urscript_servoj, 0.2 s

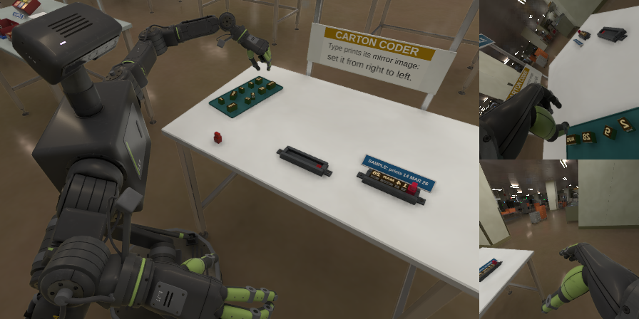R joints -31 61 88 138 79 -86 75, 319 -425 265, 63 37 -68, 65 -73 20, 96, tips 15 -12 123, 21 106 124, 4 106 125, -13 107 122, -28 104 102. L joints 103 80 -95 81 116 -53 -48, 534 473 141, 31 3 -95, -75 62 -23, 18, tips 15 -23 124, 16 -70 125, 6 -43 74, -10 -40 66, -21 -39 60. Torso joints 337. Base. Camera 309 -611 705, 7 71 -70, 99 -13 -3
servoj([-0.5440, 1.0623, 1.5409, 2.4119, 1.3775, -1.5005, 1.3079]) # right
rq_move(0) # right
set_thumb([0.015, -0.012, 0.123]) # right
set_index([0.021, 0.106, 0.124]) # right
set_middle([0.004, 0.106, 0.125]) # right
set_ring([-0.013, 0.107, 0.122]) # right
set_little([-0.028, 0.104, 0.102]) # right
servoj([1.8031, 1.3946, -1.6515, 1.4105, 2.0270, -0.9178, -0.8400]) # left
rq_move(206) # left
set_thumb([0.015, -0.023, 0.124]) # left
set_index([0.016, -0.070, 0.125]) # left
set_middle([0.006, -0.043, 0.074]) # left
set_ring([-0.010, -0.040, 0.066]) # left
set_little([-0.021, -0.039, 0.060]) # left
set_torso([0.337])
set_base([0.000, 0.000, 0.0000])

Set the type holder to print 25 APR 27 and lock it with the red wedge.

servoj([1.7388, 1.3786, -1.6302, 1.2743, 2.0509, -0.9792, -1.1935]) # left
rq_move(197) # left
set_thumb([0.015, -0.021, 0.124]) # left
set_index([0.016, -0.073, 0.125]) # left
set_middle([0.006, -0.044, 0.074]) # left
